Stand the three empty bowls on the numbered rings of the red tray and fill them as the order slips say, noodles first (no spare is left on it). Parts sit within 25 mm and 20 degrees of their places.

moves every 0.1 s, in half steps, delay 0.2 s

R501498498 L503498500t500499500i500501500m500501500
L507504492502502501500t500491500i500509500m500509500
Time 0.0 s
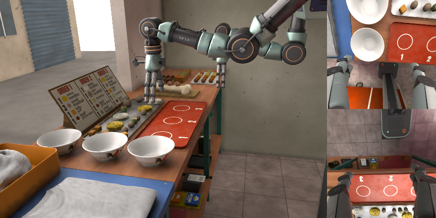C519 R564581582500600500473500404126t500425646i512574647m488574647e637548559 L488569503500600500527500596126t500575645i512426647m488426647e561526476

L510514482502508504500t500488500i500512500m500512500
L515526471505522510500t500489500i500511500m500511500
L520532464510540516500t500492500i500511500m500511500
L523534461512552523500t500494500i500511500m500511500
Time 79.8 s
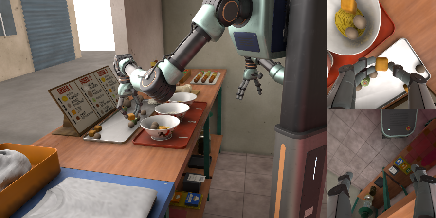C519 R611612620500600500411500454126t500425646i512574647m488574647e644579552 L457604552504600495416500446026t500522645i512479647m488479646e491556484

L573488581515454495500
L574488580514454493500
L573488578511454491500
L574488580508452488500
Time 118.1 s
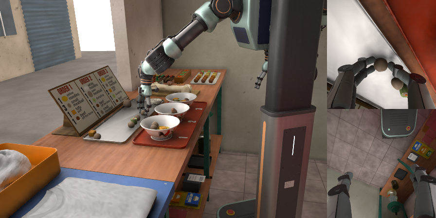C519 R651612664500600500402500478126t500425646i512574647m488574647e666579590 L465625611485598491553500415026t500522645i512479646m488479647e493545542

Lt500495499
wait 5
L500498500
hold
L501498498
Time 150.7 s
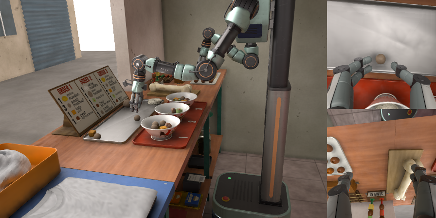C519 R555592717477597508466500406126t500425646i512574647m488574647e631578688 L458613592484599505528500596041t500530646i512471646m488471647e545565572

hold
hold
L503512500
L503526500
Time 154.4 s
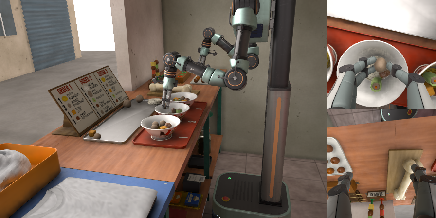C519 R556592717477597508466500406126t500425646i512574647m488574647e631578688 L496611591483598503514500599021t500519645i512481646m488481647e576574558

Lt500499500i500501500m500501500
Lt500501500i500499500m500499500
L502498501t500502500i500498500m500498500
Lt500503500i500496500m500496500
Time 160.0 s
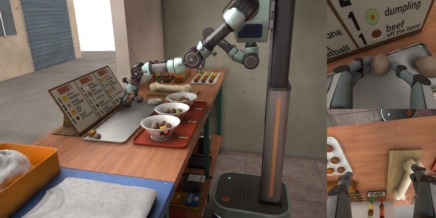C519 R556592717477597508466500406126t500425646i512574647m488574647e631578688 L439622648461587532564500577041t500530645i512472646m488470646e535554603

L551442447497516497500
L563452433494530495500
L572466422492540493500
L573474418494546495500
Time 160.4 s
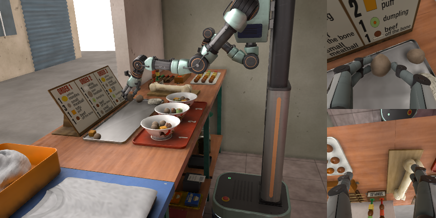C519 R556592717477597508466500406126t500425646i512574647m488574647e632578688 L445611641464587533568501573041t500529645i512472646m488471646e542562597

L575482416495548496500
L575482419495548496500
L577482416498548496500
L576482418501548496500
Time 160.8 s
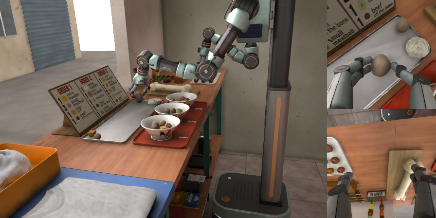C519 R556592717477597508466500406126t500425646i512574647m488574647e631578688 L460605625478590538587501549040t500529645i512472646m488471646e548568581

L575484419503548497500
L575484416504548498500
L575484416505546497500
L575486419507546498500
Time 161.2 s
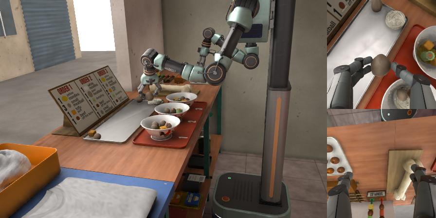C519 R556592717477597508466500406126t500425646i512574647m488574647e631578688 L477602607494590542599500515040t500529645i512472646m488471646e554567559

L572498422508542499500
L567512428508536499500
L554532443507524498500
L538546462504512498500
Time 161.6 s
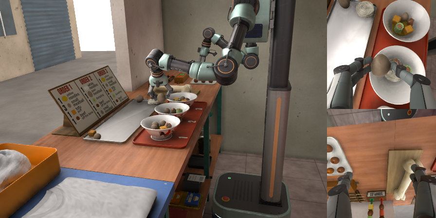C519 R556592717477597508466500406126t500425646i512574647m488574647e631578689 L492600590509588546598499482040t500529645i512472646m488471646e561558536

L525550477503506500500
L512544489
L507536495t500495500i500503500m500505500
L504522501t500497500i500502500m500503500
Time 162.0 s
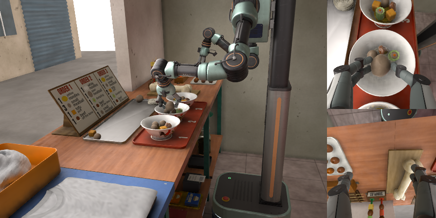C519 R556592716477597508466500406126t500425646i512574647m488574647e631578689 L501609581515586548595500470040t500529645i512473646m488471646e567553527

L503510500t500499500i500501500m500501500
Lt500501500i500499500m500499500
L502496501t500502500i500497500m500497500
Lt500504500i500496500m500496500
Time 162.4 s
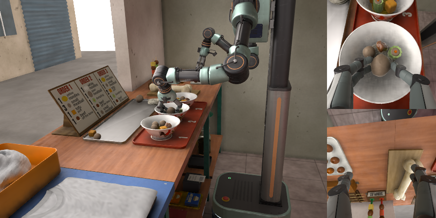C519 R555592717477597508466500406126t500425646i512574647m488574647e631578688 L502615580516586548595500470040t500529645i512473646m488471647e569555529

Lt500505500i500495500m500495500
Lt500505500i500495500
Li500496500
Lt500502500
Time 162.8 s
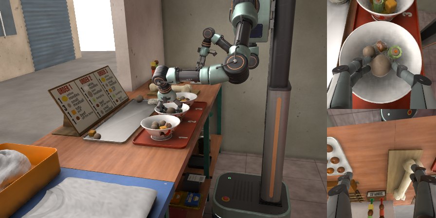C519 R556592717477597508466500406126t500425646i512574647m488574647e631578688 L502614580515586548595500470047t500533645i512469646m488467647e569555529

hold
Lt500501500
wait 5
L503498503
hold
hold
hold
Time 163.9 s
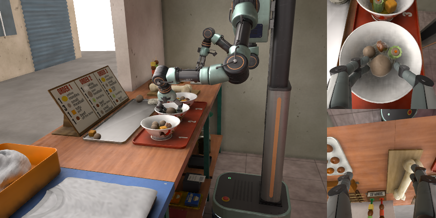C519 R556592717477597508466500406126t500425646i512574647m488574647e631578688 L502614580515586548595500470054t500536645i512465646m488465647e569556529

L503484503
L505466507
L508444518
L511426528t500504500i500495501m500495500
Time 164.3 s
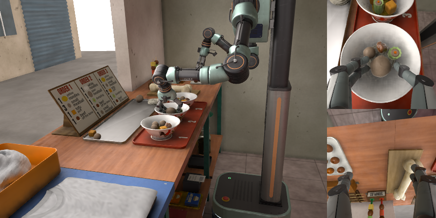C519 R556592717477597508466500406126t500425646i512574647m488574647e631578688 L502613580515586548595500470054t500536645i512465646m488465647e569555529

L514416539t500512500i500487501m500487500
L516410546t500517500i500483500m500483500
L518414550500500500500
L516420548
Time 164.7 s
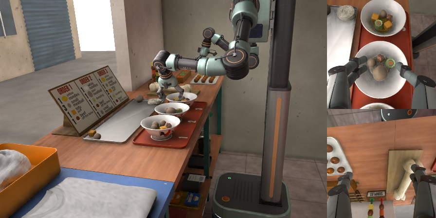C519 R556592717477597508466500406126t500425646i512574647m488574647e631578688 L504597587515587548595500470069t500544646i512457647m488457647e567550524

L516432543
L513444535
L509460526
L507476517
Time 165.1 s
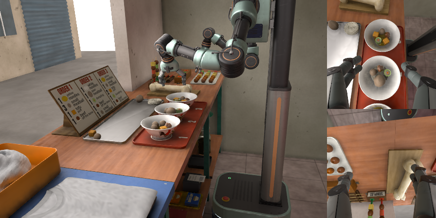C519 R556592717477597508466500406126t500425646i512574647m488574647e631578688 L507581596515587547595500470089t500554646i512448646m488448647e563547524

L505486510
hold
L503498500
hold
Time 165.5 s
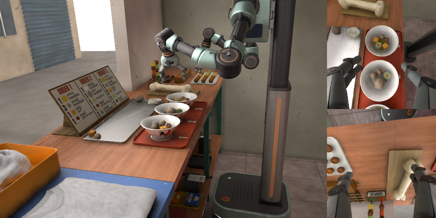C519 R556592717477597508466500406126t500425646i512574647m488574647e631578688 L508577599515587548595500470089t500554646i512448646m488448647e561549526

hold
hold
hold
hold
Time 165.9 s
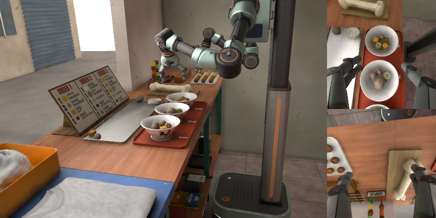C519 R556592717477597508466500406126t500425646i512574647m488574647e631578688 L508577599515586548595500470089t500554646i512448646m488448647e561549526

hold
hold
hold
hold
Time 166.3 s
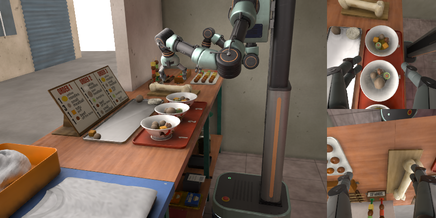C519 R556592717477597508466500406126t500425646i512574647m488574647e631578688 L508577599515586548595500470089t500554645i512448646m488448647e561549526

hold
hold
hold
hold
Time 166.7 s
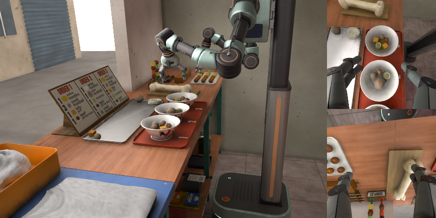C519 R556592717477597508466500406126t500425646i512574647m488574647e631578688 L508577599515586548595500470089t500554646i512448646m488448647e561549526

done
